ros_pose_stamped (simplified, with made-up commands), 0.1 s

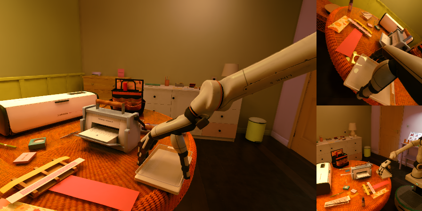R 516 -207 36, 1 3 -100, 98 -21 1, 136, tips 23 -16 175, 30 149 176, 6 150 177, -18 149 172, -40 145 147. Base. Camera 461 266 363, 16 -96 -24, -98 -18 5
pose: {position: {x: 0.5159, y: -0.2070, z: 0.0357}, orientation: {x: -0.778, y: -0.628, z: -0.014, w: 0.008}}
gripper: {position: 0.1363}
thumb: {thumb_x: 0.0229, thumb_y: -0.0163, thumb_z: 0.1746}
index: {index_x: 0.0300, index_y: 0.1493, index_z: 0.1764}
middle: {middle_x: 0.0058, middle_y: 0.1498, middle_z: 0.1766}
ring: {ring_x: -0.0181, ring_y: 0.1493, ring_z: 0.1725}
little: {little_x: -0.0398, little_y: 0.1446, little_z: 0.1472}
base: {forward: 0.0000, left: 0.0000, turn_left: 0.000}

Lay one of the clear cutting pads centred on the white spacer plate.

pose: {position: {x: 0.5170, y: -0.2034, z: 0.0361}, orientation: {x: -0.778, y: -0.628, z: -0.018, w: 0.007}}
gripper: {position: 0.1298}
thumb: {thumb_x: 0.0209, thumb_y: 0.0026, thumb_z: 0.1786}
index: {index_x: 0.0299, index_y: 0.1382, index_z: 0.1795}
middle: {middle_x: 0.0058, middle_y: 0.1459, middle_z: 0.1772}
ring: {ring_x: -0.0179, ring_y: 0.1450, ring_z: 0.1735}
little: {little_x: -0.0398, little_y: 0.1447, little_z: 0.1474}
base: {forward: 0.0001, left: -0.0001, turn_left: 0.000}
